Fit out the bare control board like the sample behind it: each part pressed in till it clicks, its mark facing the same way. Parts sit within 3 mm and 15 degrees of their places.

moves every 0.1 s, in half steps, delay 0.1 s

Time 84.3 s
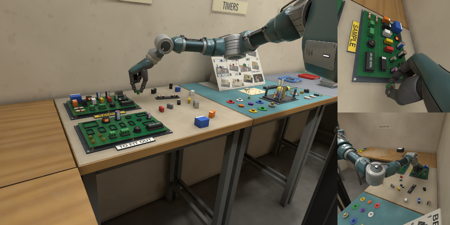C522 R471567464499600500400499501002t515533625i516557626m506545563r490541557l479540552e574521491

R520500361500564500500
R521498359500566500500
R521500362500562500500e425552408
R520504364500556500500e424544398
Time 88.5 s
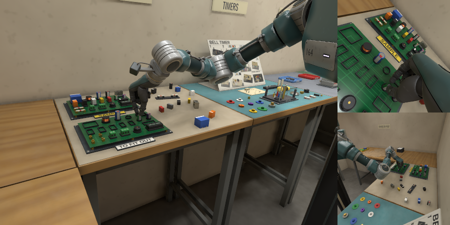C522 R478570416500600499426501568000t515539625i516557626m506543574r490540566l479539559e552539461

R501500498i500495500
R503504499t500502499
R504510498t501508497i502493497m500500499r500500499
R506516499t502517494i503485494m500500497r500500497l501501498
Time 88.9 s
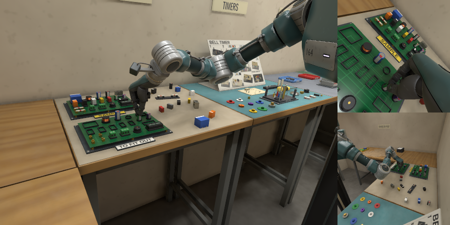C522 R478570416500600499426500568000t515541625i516554626m506543574r490540566l479539559e553539461

R506524499t502524490i504478489
R506530499i503479490m500500497r500500497l501500497
R506534499m500500497r500500497l500500498e506506502
Rm500500497l500500498e505504503
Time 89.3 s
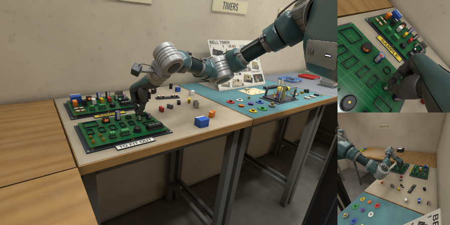C522 R479571416498600499426499568000t514544624i517553625m506544571r490540563l479539557e553539461

Rm500500497r500500497l500500498
hold
Rm500500497r500501497l501501498
R506528499t503521491r500500498l500500498
R504514498501500498500t502512495i501488494m500499500r500501500l501500500
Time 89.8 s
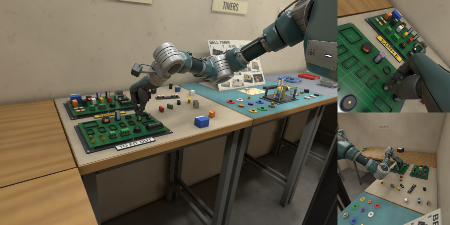C522 R479571416498600499426499568000t514544624i517553625m506544566r490540559l479540554e553539461

R503494499t501494499i499504499m500500505r500499503l501498503
R505474513500498500500t501482500i498516500m500500506r500500506l500499506
R512456535500492500500t501481501i498516501
R524454575501480498500i499513501m500500502r500501503
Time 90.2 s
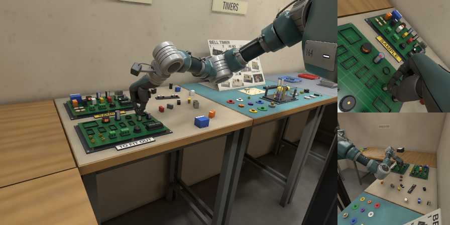C522 R479568418498600499426499567003t515534624i516561625m507543571r490540563l479538557e554537465

R531466608505468496500m500500502r500500502e569458605
R535482630506456495500m500500502l500500501e593444619
R535492633506448495500m500500502e608434615
R534498632506444495500e614426602
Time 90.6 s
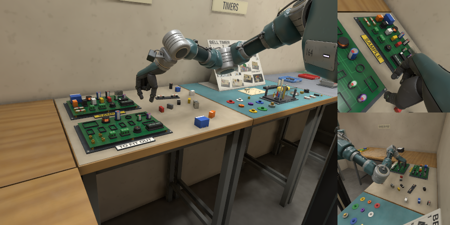C522 R485562441501600502412500547017t515524625i515570626m507543573r490540566l478539559e571527486

R535498630508442496500
R534498632508442496500
R534498632507442497500
R535498633507444497500
